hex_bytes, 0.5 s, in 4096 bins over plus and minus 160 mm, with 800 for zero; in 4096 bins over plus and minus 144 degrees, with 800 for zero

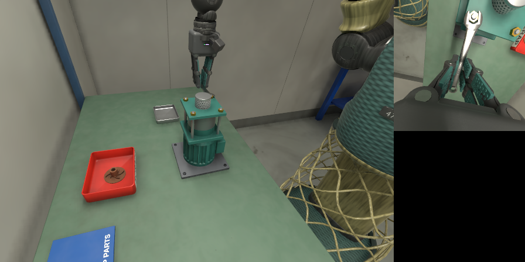R 25 252 603, -1 100 0, -96 -1 -27, 13. Camera 1234, 3 61 79, 100 -5 0

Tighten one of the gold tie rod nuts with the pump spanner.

83B65380080480592AFFF
